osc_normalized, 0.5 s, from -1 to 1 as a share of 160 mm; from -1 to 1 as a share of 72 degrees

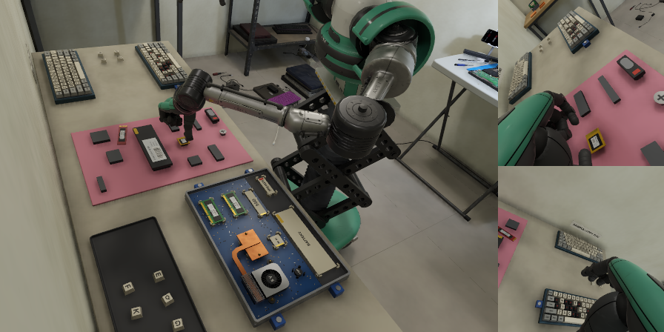R 490 -86 290, 0 0 -100, 100 0 0, 96, tips 15 -12 123, 21 106 124, 4 106 125, -13 107 122, -28 104 102. L 547 203 47, 0 0 -100, -35 94 0, 21, tips 16 -22 107, 17 -72 107, 6 -44 74, -10 -40 66, -21 -39 60. Base. Camera 568 937 620, -21 -71 -67, -98 16 14

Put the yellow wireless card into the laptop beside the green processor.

[0.000, 0.000, 0.000, 0.000, 0.000, 0.000, -1.00, 0.000, 0.000, 0.000, 0.000, 0.000, 0.000, 0.000, 0.000, 0.000, 0.000, 0.000, 0.000, 0.000, 0.000, 0.000, 0.002, -0.005, -0.103, 0.006, 0.003, -0.001, 0.55, 0.000, 0.000, 0.000, 0.000, 0.000, 0.000, 0.000, 0.000, 0.000, 0.000, 0.000, 0.000, 0.000, 0.000, 0.000, 0.000, 0.000, 0.000]
